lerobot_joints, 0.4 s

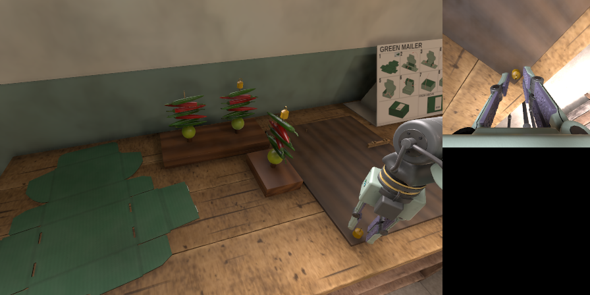R joints 101 102 -79 119 -74 94 45, 538 -265 907, -1 0 -100, -43 -90 1, 26. Torso joints 618. Base. Camera 240 13 1356, 75 11 -65, 15 -99 0
{"j1.pos": 101.5, "j2.pos": 102.2, "j3.pos": -78.6, "j4.pos": 119.0, "j5.pos": -73.9, "j6.pos": 94.3, "j7.pos": 44.6, "grip.pos": 22, "t1.pos": 617.7, "forward.pos": 0.0, "left.pos": 0.0, "turn_left.pos": 0.0}

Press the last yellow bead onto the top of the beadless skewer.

{"j1.pos": 101.7, "j2.pos": 100.9, "j3.pos": -80.6, "j4.pos": 120.0, "j5.pos": -76.0, "j6.pos": 92.7, "j7.pos": 45.0, "grip.pos": 22, "t1.pos": 617.7, "forward.pos": 0.1, "left.pos": -0.1, "turn_left.pos": 0.0}
